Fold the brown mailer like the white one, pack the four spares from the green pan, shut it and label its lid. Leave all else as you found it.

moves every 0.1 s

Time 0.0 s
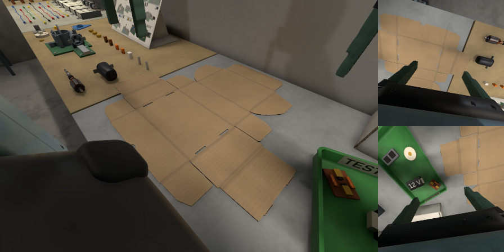C546 R560530292500600499432500573110e582498221 L467529350500600500432500574110e401488311 E547546

hold
R500498500 L500498500
R500493500e502501503 L500493500e498499504
R499486499e502498504 L499487499e497495506
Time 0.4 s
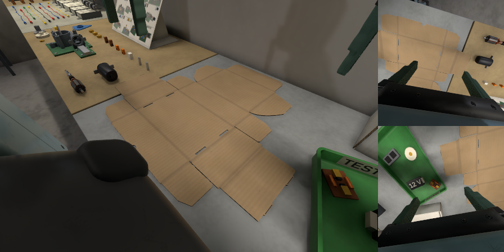C546 R560530292500600500432500573110e582499222 L467528350500600500432500574110e401489312 E547546

R499481499e500493504 L499481500e497489505
R500476500e498489504 L500476499e499484503
R500473500e496485503 L500473500e500481502
R500475500500500499500e496483502 L500475500501500500500e500481501
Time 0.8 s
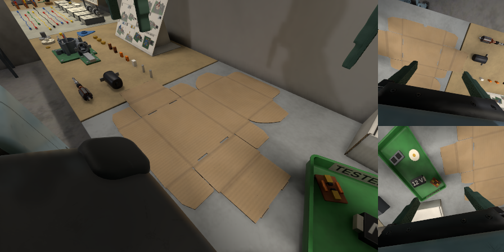C546 R562528293500600500432500573110e583503225 L468527351500600500432500574110e403491315 E547546

R500478500e497483501 L500478500e499481500
R500479500e498483501 L500480500e499481500
R500477500e497482500 L500477500e500480500
R500478500e496482500 L500477500e500480500
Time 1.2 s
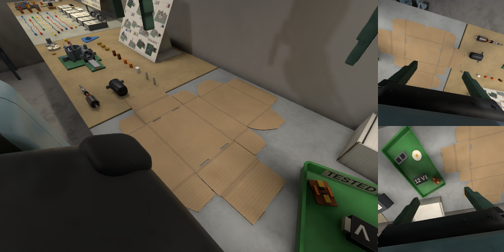C546 R564527295501600500432501573110e583506227 L470526353500600501432499574110e405494317 E547546

R500480500e497482500 L500480500e500480500
R500479500e497482500 L500480500e499479500
R500477500e496480500 L500478500500500499500e499478499
R500479500e496480499 L500478500e499478499
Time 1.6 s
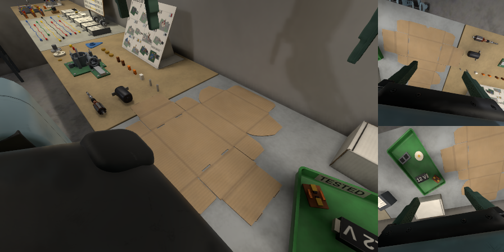C546 R566528297501600500432501573110e584508229 L472527355501600501432500574110e407494319 E547546

R500478500e496480499 L500478500e500478500
R500479500e496481499 L500478500e501477500
R500482501e497482499 L500482501e500478501
R501490501e499487499 L501489501499500501500e500481502
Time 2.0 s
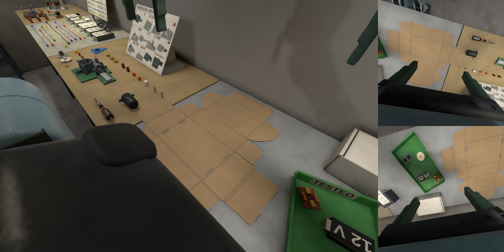C546 R569531300501600500432501573110e585510232 L476530358500600500432500574110e410496322 E547546

R501497501500500501500 Le501490503
R502502501 L501501501
hold
hold
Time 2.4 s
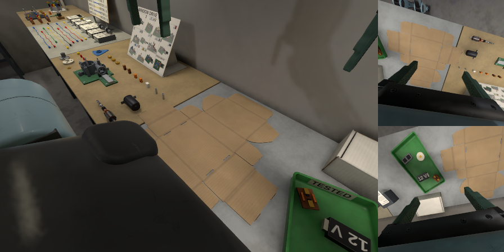C546 R571533301500600500432500573110e586511233 L477532359500600499432500574110e411495324 E547546

hold
hold
E491500
E467500
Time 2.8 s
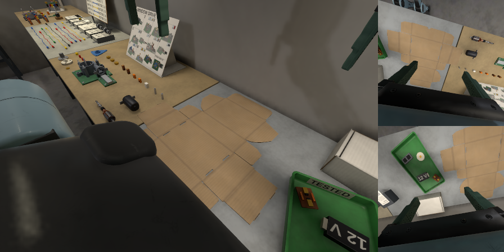C546 R569533302500600500431500572110e586511234 L475532359500600500431500572110e409495322 E546546

E434501
E401501
E377501
E366501
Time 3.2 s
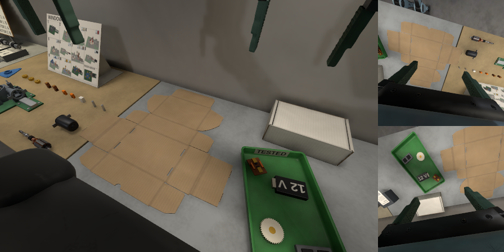C546 R534533324500600500407500538110e577511269 L425532338500600500408500538110e380495278 E522546

E371501
E392501
E425501
hold
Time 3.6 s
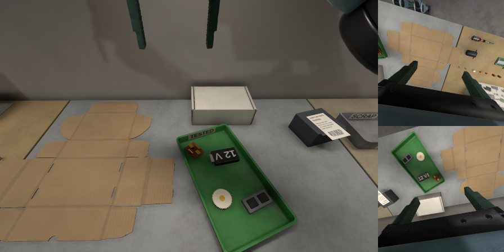C546 R491533330500600500400500494110e553511298 L386531295500600500400500495110e371495222 E497546

hold
hold
L500500500
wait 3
B500501500
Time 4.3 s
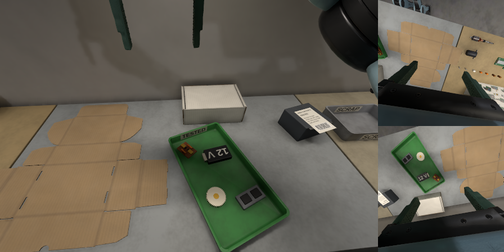C546 R487533330500600500400500491110e551511300 L384531291500600500400500492110e372495217 E495546

B500503500
B499507500
B498511500
B497515499
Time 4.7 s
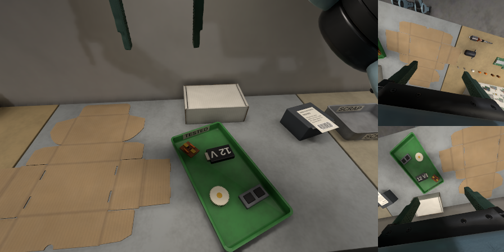C546 R487533330500600500400500491110e550511300 L384531291500600500400500491110e371495217 E495546

B497519499
B497522499
B497525500
B496528499
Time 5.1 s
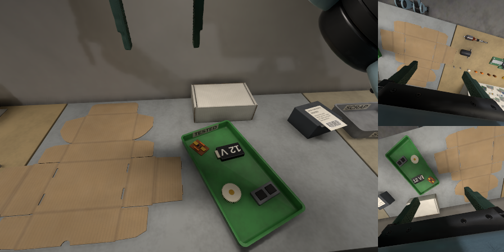C546 R487533330500600500400500491110e552511300 L384531291500600500400500491110e373495217 E495546

B495530499
R499500499 B495532499
B495534499
B495536499
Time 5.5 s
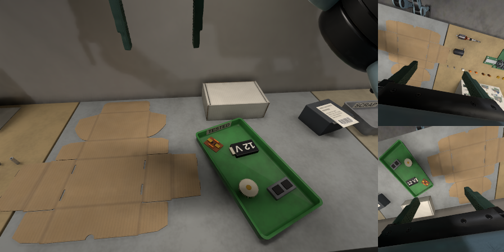C546 R487533329500600500400500491110e552511301 L384531291500600500400500491110e373495218 E495546

B495538499
B494539499
B494539499
B494539499
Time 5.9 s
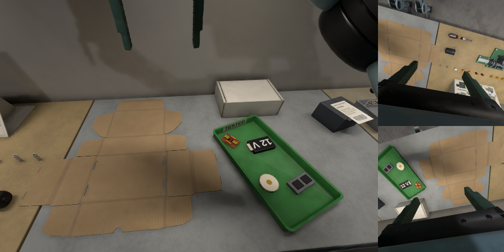C546 R487533330500600500400500491110e553511301 L384531291500600500400500492110e374495218 E495546

B494538499
B495538498
B495537498
B495536499
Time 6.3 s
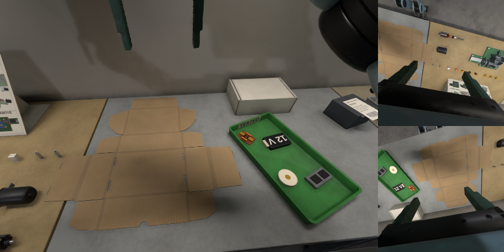C546 R487533329500600500400500491110e553511301 L384531291500600500400500492110e374495217 E495546

B495534499
B495532499
B495529499
B496527500
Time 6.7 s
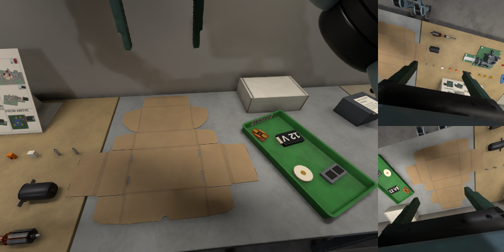C546 R487533330500600500400500491110e552511301 L384531291500600500400500492110e373495218 E495546

B497524500
B497520499
B497517499
B498514499
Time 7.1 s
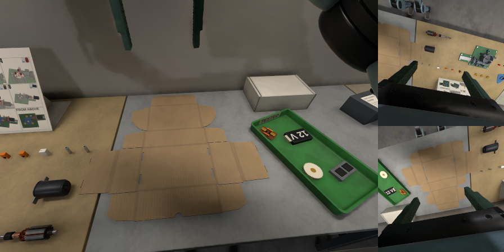C546 R487533329500600500400500491110e551511300 L384531291500600500400500492110e373495217 E495546

B499510500
B499506500
hold
hold
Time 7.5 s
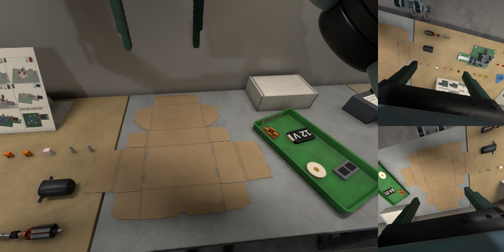C546 R487533329500600500400500491110e551511300 L384531291500600500400500492110e372495217 E495546

hold
hold
hold
hold
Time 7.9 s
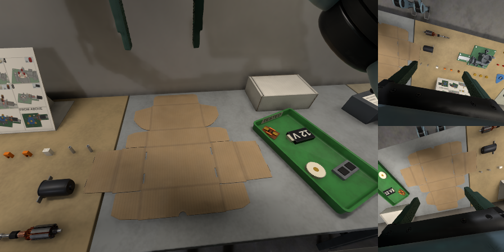C546 R487533329500600500400500491110e551511300 L384531291500600500400500492110e372495217 E495546

hold
R498501499500501501500
R494502498499501503500
R491502498499502505500
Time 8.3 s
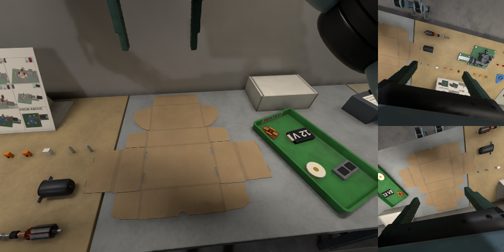C546 R486533329497600499400497492110e551511300 L384531291500600500400500492110e372495217 E495546

R489503497498503506500e501500501
R487503495498503507500e504499500
R484503494497504508500e504501500
R481504493496505510500e503503502
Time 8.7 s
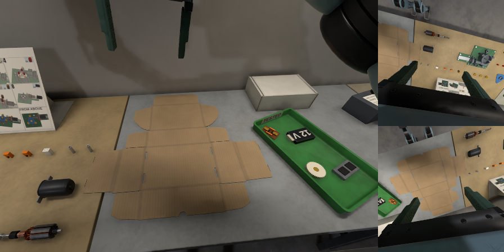C546 R479534327486599496401486498110e552511301 L384531291500600500400500492110e372495217 E495546

R479504491494506511500e504503502
R477503489493507512500e504502502
R475501487492509513500e504505503
R473501486490510514500e505505503
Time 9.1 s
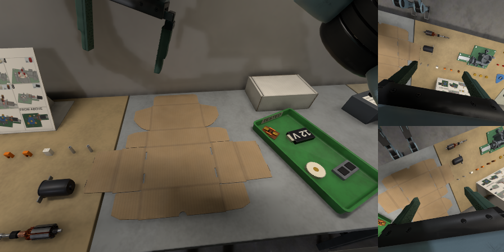C546 R471536323470595489405471510110e553513302 L384531291500600500400500492110e372495217 E495546

R472498484488510515500e507503502
R472495483486511515500e507504502
R472494482483513515500e506505503
R472491482481514515500e507506503
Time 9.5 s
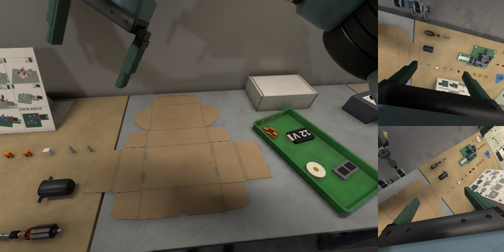C546 R457534314445580476419455537110e556515303 L384531291500600500400500492110e372495217 E495546

R472487482478514515500e507508503
R474485483475515515500e506508504
R475483484473516514500e508507503
R477479486471516513500e507507503
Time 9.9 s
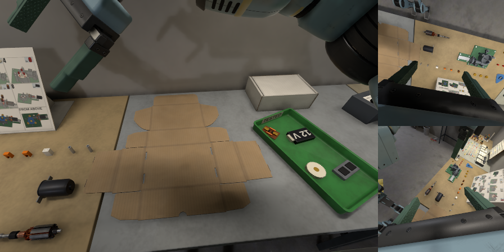C546 R446527307424555466440461570110e558517304 L384531291500600500400500492110e372495217 E495546

R479478490468516513500e508509503
R482475494466516513500e509508504
R485477500464516512500e508509504
R488476505462516511500e508508503
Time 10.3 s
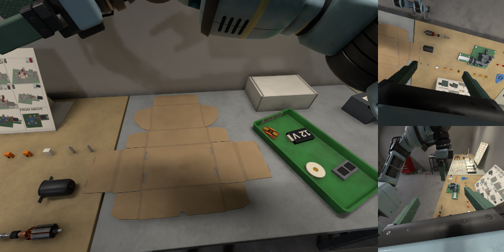C546 R438517305408522466465497594110e561521305 L384532291500600500400500491110e372495217 E495546

R490479510460516510500e507509503
R493481516460517510500e508510503
R497486522459517509500e507510503
R500493528458517508500e508512503
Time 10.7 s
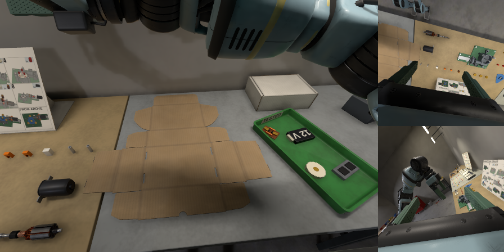C546 R436509313401494486485551585110e565525306 L384531291500600500400500492110e372495217 E495546

R502501531458518506500
R505513534458518504500
R508519534459518503500
R510531533459519500500e506512502
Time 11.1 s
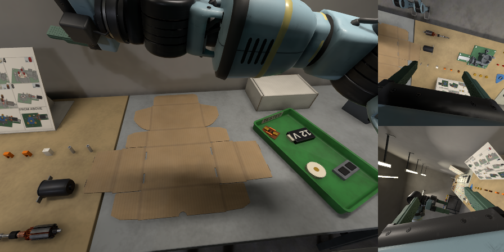C546 R438516327402491519499591540110e568528307 L384531291500600500400500492110e372495217 E495546

R513539529460519498500e505512502
R516548524462519496500e507510501
R519555519463519494500e506509501
R522557512464519492500e505509501
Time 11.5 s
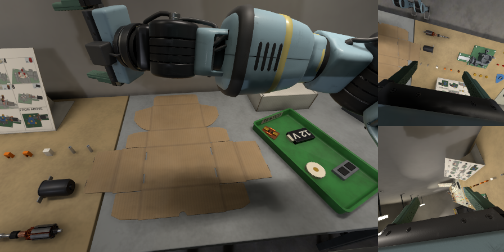C546 R446537336412517544510598483110e571533308 L384531291500600500400500491110e372495217 E495546

R526562504465518490500e505510501
R529560497468517488500e506507500
R531560490470516487500
R533558484472516486500
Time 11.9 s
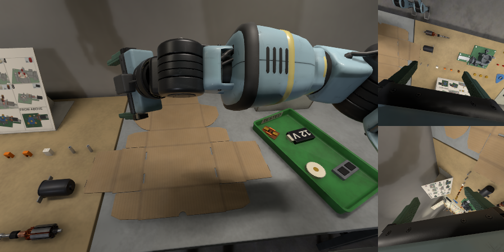C546 R458563334430553548515577437110e574538308 L384531291500600500400500492110e372495217 E495546

R534555480474515485500
R535548476476513484500e503507500
R536542473478512484500e503508500
R536537472481511484500e503506500
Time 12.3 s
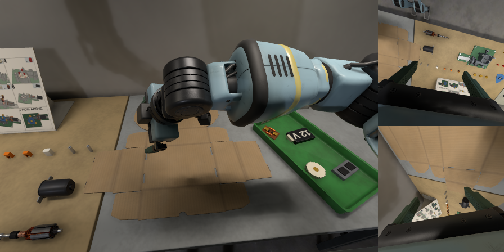C546 R472581325451579538515550415110e576541308 L384531291500600500400500492110e372495217 E495546

R535532472483509484500e503505500
R534526472484508484500e502505500
R532520474486507485500e502505500
R529516476488505487500
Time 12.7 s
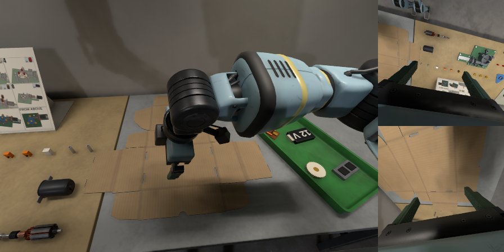C546 R489594311478595520512523403110e578543308 L384531291500600500400500492110e372495217 E495546

R526513478490504488500
R524510481492504489500
R520507484493503490500e501504500
R516505487494502492500
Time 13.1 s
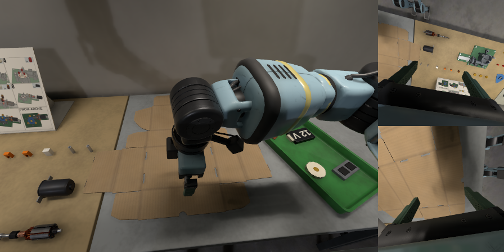C546 R498598303494599509510510401110e579544308 L384531291500600500400500492110e372495217 E495546

R512504490496501494500
R509503493498501496500
R505501496498501497500
R502500499
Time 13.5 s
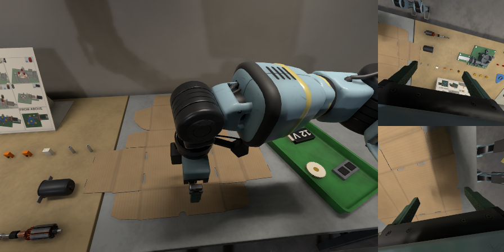C546 R502599301500600506509506401110e579545308 L384531291500600500400500492110e372495217 E495546

R500500500500500500500
hold
hold
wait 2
L499500499501501499500
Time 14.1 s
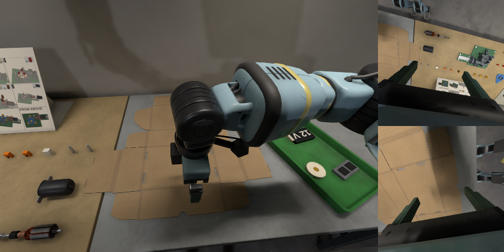C546 R502599301499600506509506401110e579545307 L384531291500600500400500492110e372495217 E495546

L498499498502502498500
L497499497503504497500
L497500496503505496500e494508492
L497500496504506495500e493509490
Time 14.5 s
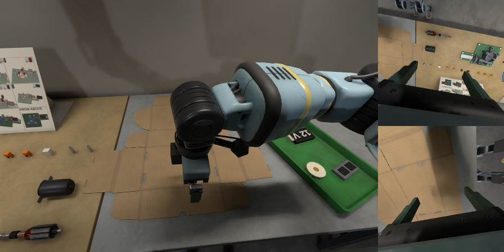C546 R502599301499600506509506401110e579545308 L383531290506600504400506498110e369498215 E495546

L496499496506507494500e492513488
L496499495507509493500e490517488
R500500500 L497500495508511492500e488521488
L498500496510512492500e488523488
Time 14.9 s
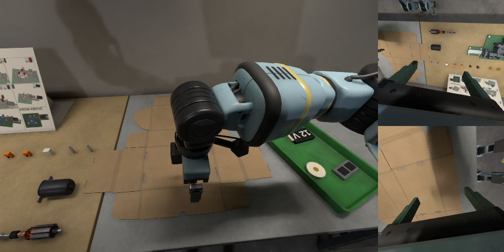C546 R502599301499600506509506401110e579545308 L381531288518597514402516514110e365505210 E495546

L499501497511514492500e488526490
L500501498512515492500
L503500499514517492500e488532494
L505500501515519492500
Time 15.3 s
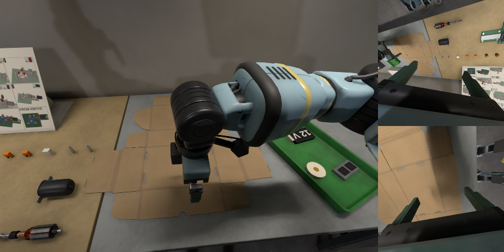C546 R502599301499600506509506401110e579545307 L381531287532592525409522536110e360518206 E495546

L509498503517520492500e490534501
L512497505518521492500e491535505
L515496506520523493500e492536511
L519494508521524494500e494537517
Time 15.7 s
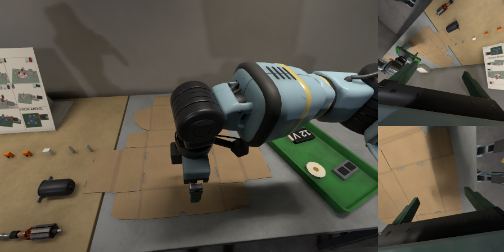C546 R502599301499600506509506401110e579545308 L387530289554576536432514572110e356534208 E495546

L523491509523525495500e497535521
L527490511524526495500e498534528
L533489514524526494500
L541500522519524493500e505531543
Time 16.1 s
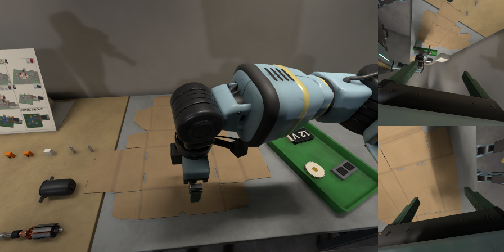C546 R502600301499600506509506401110e579545308 L400527295573558535464489593110e355549221 E495546

L547520530508520491500e507527541
L548536534497514489500e509524536
L547545533490509490500e511524532
L546548531487506492500e514522533
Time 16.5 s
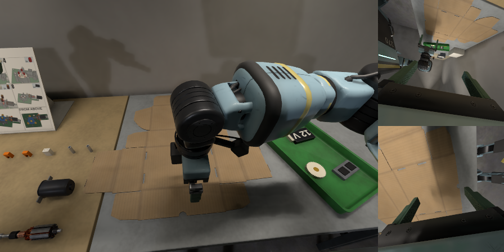C546 R502599301499600506509506401110e579545307 L420541308586548516483498598110e359559237 E495546

L544548531487505495500e516520534
L542546534489503499500e519516537
L542544537491502503500e523512540
L543541536493501507500e526507542
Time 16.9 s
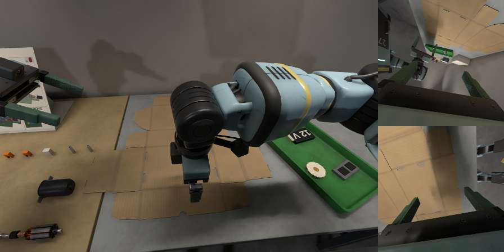C546 R502599301499600506509506401110e579545308 L439561323587549504488513598110e367567253 E495546

L543540534495501510500e528503541
L543539531496502512500e530499540
L541536527497502514500e531495537
L539534523498502515500e531492534
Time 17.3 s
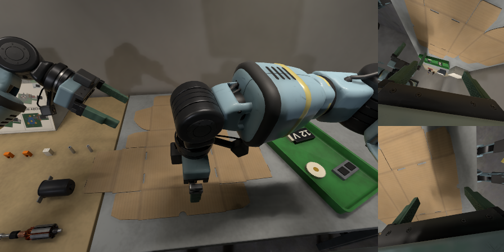C546 R502599301499600506509506401110e579545307 L457577336577564497489517598110e380567271 E495546

L536531520500502516500e530490530
L532529517501502516500e529489526
L528525515502502515500e528488523
L524522514503501515500e527488520
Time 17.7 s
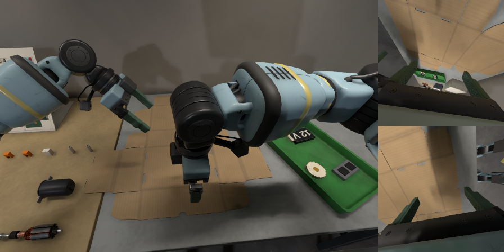C546 R502599301499600506509506401110e579545307 L471588343560580496490513599110e393562283 E495546

L521519512504501514500e525488517
L517516510504502513500e523488514
L513513509504502512500e521489512
L511511509504501510500e518490510
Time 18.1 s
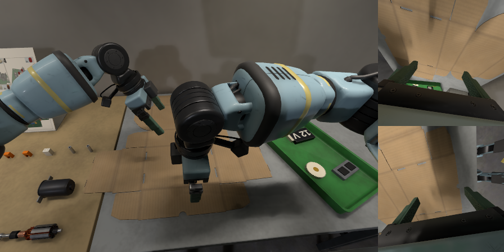C546 R502599301499600506509506401110e579545307 L478595347544590499491506599110e404557289 E495546

L508508508504501509500
L506506506503501507500
L504504504503501505500
L502503503502500504500
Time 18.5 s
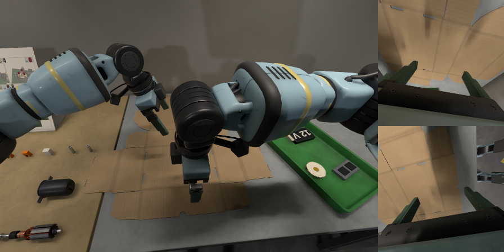C546 R502599301499600506509506401110e579545307 L480598350535594503491500600110e409554292 E495546

hold
hold
hold
R500512497500500500497 L499513496
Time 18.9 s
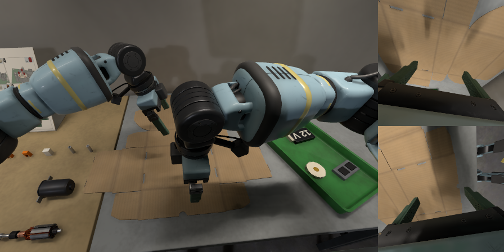C546 R502599301499600506509506401110e579545307 L480598350534594503491500600110e410554292 E495546

R500525493500499500491 L499528493e494512496
R500540489 L498544489e491520493
R499548488 L498550487e491524492
R500545492 L498549490e495524493
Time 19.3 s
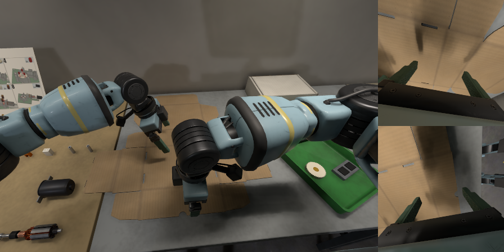C546 R502614297499600506510506401101e578554307 L480615346534594503491500600110e407562290 E495546

R500534498 L499536496
R500523502 L500524499
R500516501 L500517500500499500500
R500509501 L500514500
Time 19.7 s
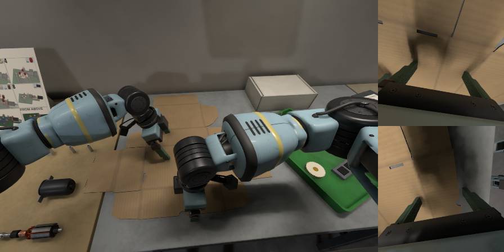C546 R501625297499600506510506401101e578560307 L479624345535594503491501600110e407567290 E495546

hold
hold
hold
R496503511
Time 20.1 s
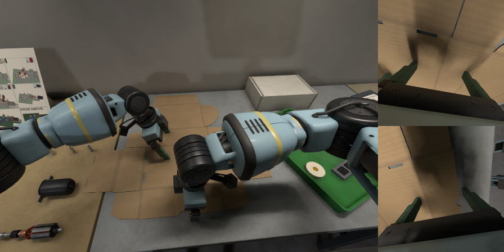C546 R501625297500600504510504401102e578561307 L479624345535594502491501600110e407567289 E495546

R493503519 L500514500
R494502519503501500497
R497501513
R497496512
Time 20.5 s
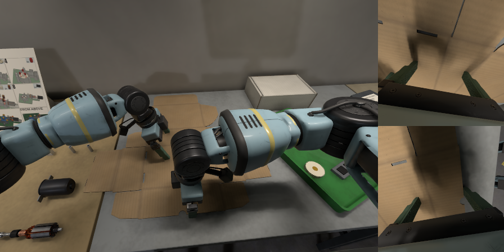C546 R500626300501600502511502401105e576561308 L479624346535594503491501600110e407567290 E495546

R497490512
R497485512 L501515499
R497482511503501502507
R497481513
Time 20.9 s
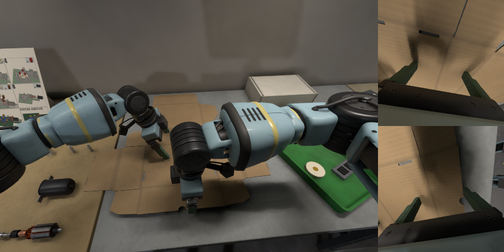C546 R500620301500600504511504401104e576558308 L479624346534594503491501600109e407567290 E495546

R497481516
R497484516
R497488516
hold
